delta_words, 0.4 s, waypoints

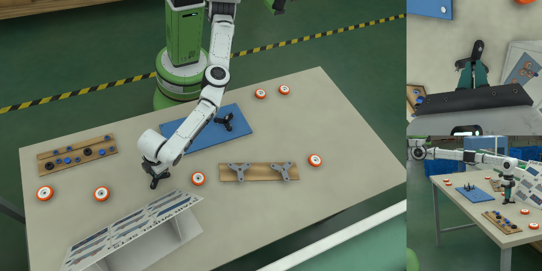R -96 998 439, 0 100 0, 65 0 -76, 11. Base. Camera 1041, 7 85 52, 100 -8 0

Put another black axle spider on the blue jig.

R right 11 up 68 away 19 ccw 6 close 10
